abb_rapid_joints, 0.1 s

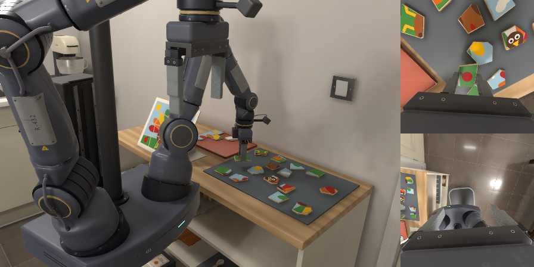R joints -24 11 16 67 -20 115 34, 354 -130 453, 0 0 -100, 0 -100 0, 110. L joints 47 5 -27 120 -5 37 -35, 146 509 61, 0 -1 -100, 57 -82 1, 42. Torso joints 534. Base. Camera 644 -570 587, -51 79 -35, 84 55 2
T_ROB_R: MoveAbsJ [-24.3,11.1,16.5,66.7,-20.0,114.9,34.3], vmax, fine, tool0;
T_ROB_R: g_MoveTo 110.0;
T_ROB_L: MoveAbsJ [46.6,4.7,-27.3,120.0,-5.2,37.0,-35.0], vmax, fine, tool0;
T_ROB_L: g_MoveTo 42.1;
Set_torso [534.1];
Set_base [0.0,0.0,0.0];

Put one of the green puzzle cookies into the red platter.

T_ROB_L: MoveAbsJ [56.8,7.9,-28.7,113.9,3.4,39.3,-67.4], vmax, fine, tool0;
T_ROB_L: g_MoveTo 37.3;
